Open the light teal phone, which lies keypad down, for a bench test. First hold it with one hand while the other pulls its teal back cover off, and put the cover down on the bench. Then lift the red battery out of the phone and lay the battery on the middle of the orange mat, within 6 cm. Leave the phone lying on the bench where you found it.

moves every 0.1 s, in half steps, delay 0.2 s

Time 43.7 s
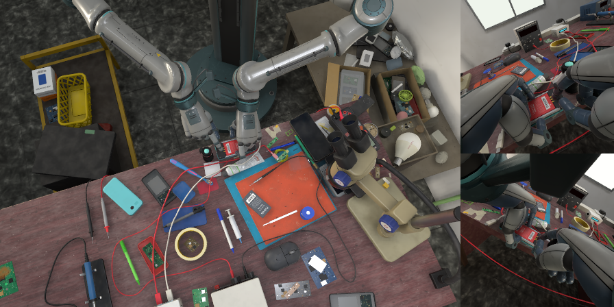C573 R483752344522597506528499404000t532578594i529611615m505529574r492526569l481528564e401683419 L502752333471594485474507596022t516480605i517423605m506463586r491469578l481468571e587687398

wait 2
Ri499497501 Lt501496499i500504501
hold
L500506500t501496498i501505500
Ri499496501 Lt500499500i500501500r500500499l501499499
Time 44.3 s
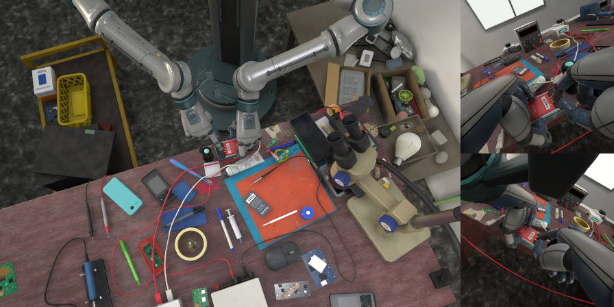C573 R483752344522597506528499404000t532578594i529611616m505529574r492526569l481528564e401683419 L502752333471594485474508596020t517479605i517425605m506463586r491469578l481468571e587687398

Lt500497499i501504498m500501498r500500497l501500498
Lt500495499i501506498m500502496r500501496l502501496
Ri498495502 Lm500502496r500501496l502501496
Ri499496502 Lt500494499i501507499m500502496r500501496l502500496
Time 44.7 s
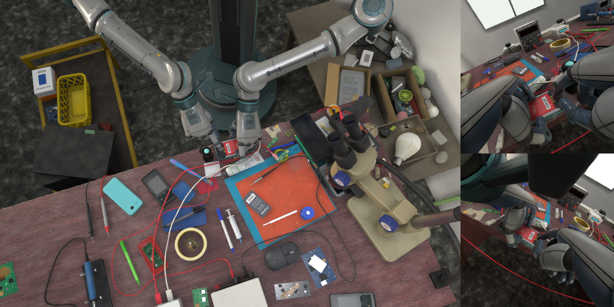C573 R483752344522597506528500404000t532578594i529610615m505529574r492526569l481528564e401683419 L502753333471594485474508596017t517478604i517426605m506464585r491469577l481468569e587687398

Lm500502496r500501496l502500496
Ri499495502 Lm500501496r500501496l501500496
Ri499496502 Lt500494498m500501496r500501496l501501496
Lm501501496r500501496l501500496
